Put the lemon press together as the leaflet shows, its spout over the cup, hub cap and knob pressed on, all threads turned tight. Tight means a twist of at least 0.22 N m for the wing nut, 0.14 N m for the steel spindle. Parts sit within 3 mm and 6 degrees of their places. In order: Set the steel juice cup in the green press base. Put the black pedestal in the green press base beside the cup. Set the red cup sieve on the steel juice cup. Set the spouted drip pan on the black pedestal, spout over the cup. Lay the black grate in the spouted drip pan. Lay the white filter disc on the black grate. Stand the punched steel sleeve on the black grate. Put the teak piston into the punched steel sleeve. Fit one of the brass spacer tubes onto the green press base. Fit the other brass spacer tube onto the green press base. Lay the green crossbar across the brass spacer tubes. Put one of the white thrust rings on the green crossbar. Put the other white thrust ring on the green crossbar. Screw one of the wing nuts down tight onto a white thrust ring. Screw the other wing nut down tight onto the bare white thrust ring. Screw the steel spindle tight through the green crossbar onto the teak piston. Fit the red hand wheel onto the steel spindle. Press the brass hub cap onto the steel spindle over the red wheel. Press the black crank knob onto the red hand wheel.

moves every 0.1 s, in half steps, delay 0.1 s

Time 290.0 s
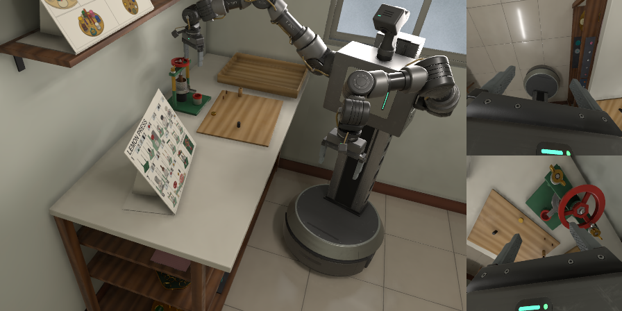C538 R466688665499600500435499576096e538606662 L597693488500600500421500561110e656618512

R569568451498500498460e510506557
R559584458498500498471e489532567
R550596464e476544556
R542602469e469548536
R534606473e465550519
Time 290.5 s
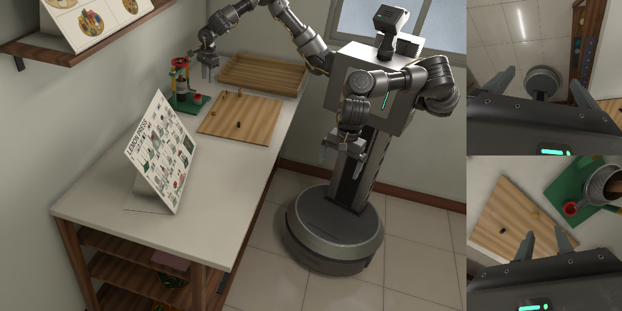C538 R484709653500600500436500576040e538611676 L596693489500600500421500561110e656618512

R529606480500500500500e463552509
R521600486e462554505
R515586491
R510570495
R504548498
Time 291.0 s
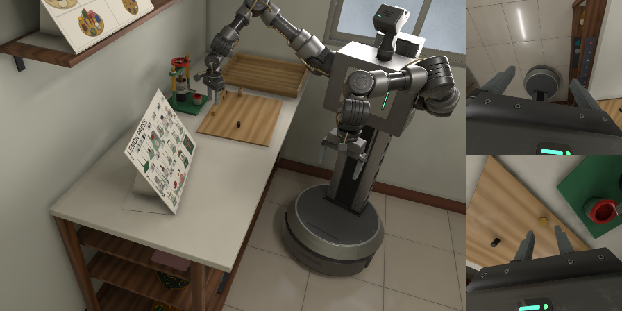C538 R489731649500600500436500576040e530621677 L596693488500600500421500561110e656618512

R502526498
R500512500
R502504500
hold
hold
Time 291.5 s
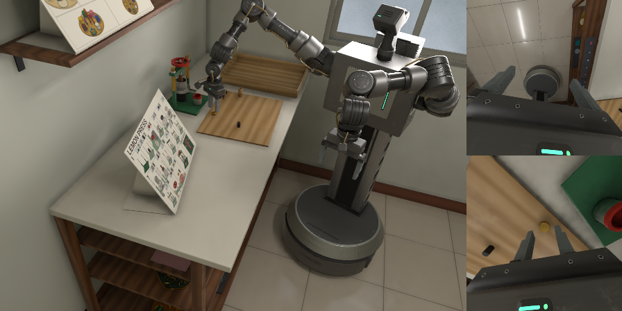C538 R490739648500600500435500576040e527626677 L596693488500600500421500561110e656618512

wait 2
R498514500
R498528500
R498532500
R500526500
R502516500
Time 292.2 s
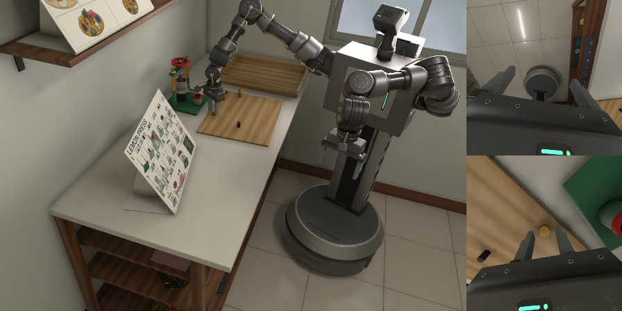C538 R489744648500600500435500576040e525630677 L596693488500600500421500561110e656618512

R502510500
hold
hold
hold
R500500500500500500460
hold
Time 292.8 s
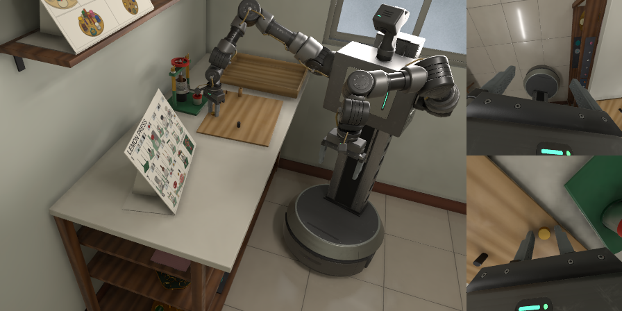C538 R489746648500600500435500576040e525631676 L596693488500600500421500561110e656618512

hold
hold
hold
hold
R500492500
R500478500
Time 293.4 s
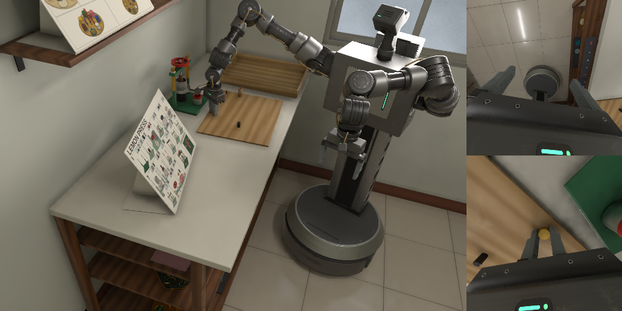C538 R489746648500600500435500576023e525631676 L596693488500600500421500561110e656618512

R496460500
R490444503
R478428506
R469416510
R457408513
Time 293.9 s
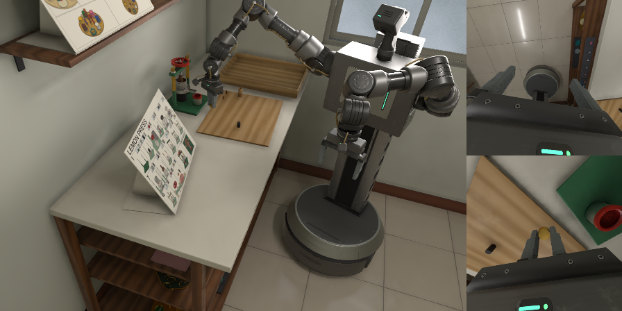C538 R486733649500600499435500576023e528624677 L596693488500600500421500561110e656618512

R449406516
R445408516502500500500
R441410516
R441412516
R441412518
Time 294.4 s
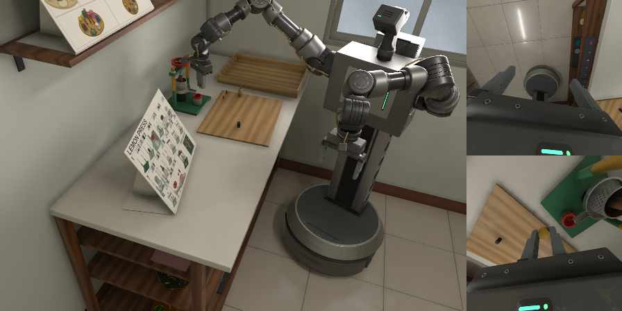C538 R473709653500600500435500576023e533615671 L596693488500600500421500561110e656618512

R441414522
R442418528
R442428536
R443442550
R446458562
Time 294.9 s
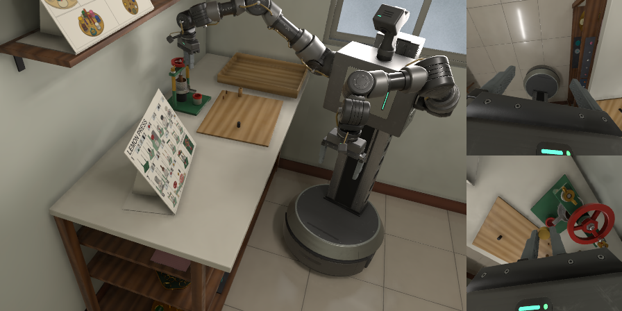C538 R457687662500600500435500576023e529617658 L596693488500600500421500561110e656618512

R453474570
R461488567
R470496560
R479500546
R488500529
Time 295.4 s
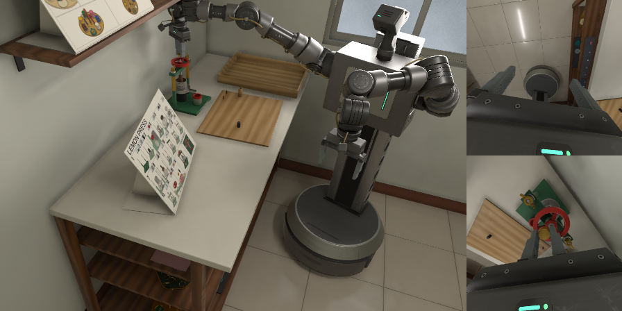C538 R448684676500600500435500576023e522628659 L596693488500600500421500561110e656618512

R495500514
hold
hold
hold
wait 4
R502516500
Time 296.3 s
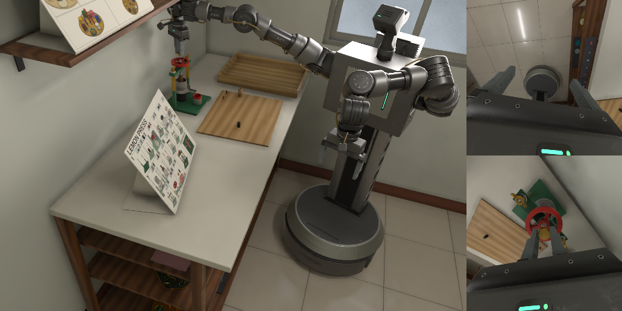C538 R447684679500600500435500576023e521632661 L596693488500600500421500561110e656618512

R504532500500502500500
R504534500
R502524500
R500514500
R500510500
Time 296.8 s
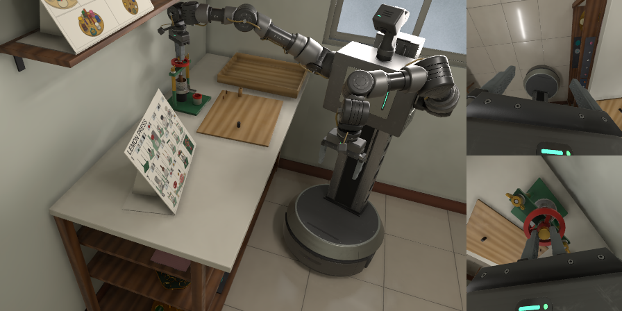C538 R447690679500600500436500577023e521631662 L596693488500600500421500561110e656618512

R500510500
R502510500
R502512500
R500516500
hold
